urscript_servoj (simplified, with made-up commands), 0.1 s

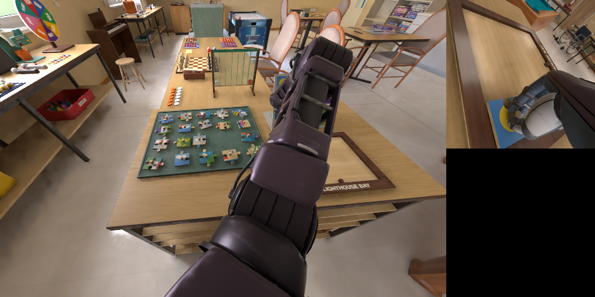R joints -2 113 -70 75 124 -70 151, 60 -632 38, -2 -4 -100, -97 24 1, 5, tips 12 28 104, 21 44 105, 5 47 105, -8 35 51, -18 34 46. Torso joints 590. Base. Head -60 48. Camera 89 -72 509, 34 -58 -74, -87 -50 0
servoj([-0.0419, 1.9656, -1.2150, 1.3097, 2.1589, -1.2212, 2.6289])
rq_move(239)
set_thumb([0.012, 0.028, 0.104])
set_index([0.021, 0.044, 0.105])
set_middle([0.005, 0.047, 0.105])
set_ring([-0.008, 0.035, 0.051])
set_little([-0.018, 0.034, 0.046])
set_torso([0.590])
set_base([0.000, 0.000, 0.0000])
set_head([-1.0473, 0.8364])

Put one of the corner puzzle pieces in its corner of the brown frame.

servoj([-0.0449, 1.9549, -1.2114, 1.3047, 2.1540, -1.2176, 2.6344])
rq_move(255)
set_thumb([0.013, 0.032, 0.104])
set_index([0.020, 0.042, 0.105])
set_middle([0.005, 0.045, 0.103])
set_base([0.000, 0.000, -0.0002])
